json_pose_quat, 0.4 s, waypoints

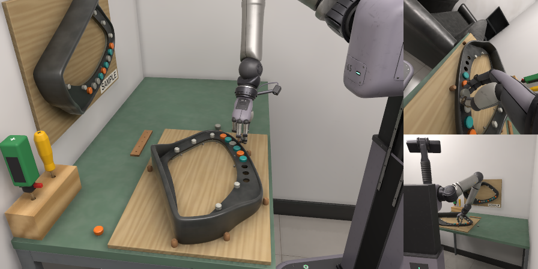R 337 -151 63, 0 0 -100, 47 88 0, 15, tips 13 25 105, 20 52 106, 5 52 105, -8 36 48. Base. Camera 571 729 583, -11 -87 -49, -99 13 -1
{"arm": {"position": [0.337, -0.151, 0.063], "rotation": [0.001, -0.241, -0.970, -0.002], "gripper": 0.015, "thumb": [0.013, 0.025, 0.105], "index": [0.020, 0.052, 0.106], "middle": [0.005, 0.052, 0.105], "ring": [-0.008, 0.036, 0.048]}, "base": [0.000, 0.000, 0.000]}

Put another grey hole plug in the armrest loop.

{"arm": {"position": [0.353, -0.067, 0.058], "rotation": [0.002, -0.301, -0.954, -0.001], "gripper": 0.000, "thumb": [0.014, 0.034, 0.102], "index": [0.019, 0.046, 0.104], "middle": [0.006, 0.050, 0.104]}, "base": [0.001, 0.000, 0.000]}
